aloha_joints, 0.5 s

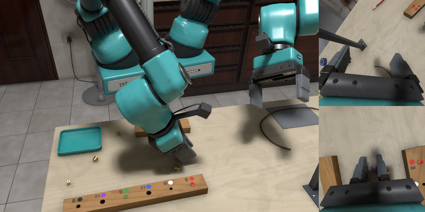R joints -6 45 97 22 33 88, 645 -122 26, 11 54 -84, 98 -20 0, 23. L joints -6 35 103 136 3 -28, 688 76 159, 69 -34 -64, -71 -45 -54, 94. Camera 1087 -343 514, -77 27 -58, 34 94 -1
[-0.099, 0.608, 1.792, 2.381, 0.047, -0.497, 1.00, -0.099, 0.784, 1.688, 0.389, 0.568, 1.528, 0.24]

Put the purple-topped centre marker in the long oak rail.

[-0.099, 0.608, 1.792, 2.381, 0.046, -0.497, 1.00, -0.099, 0.784, 1.688, 0.389, 0.568, 1.528, 0.15]
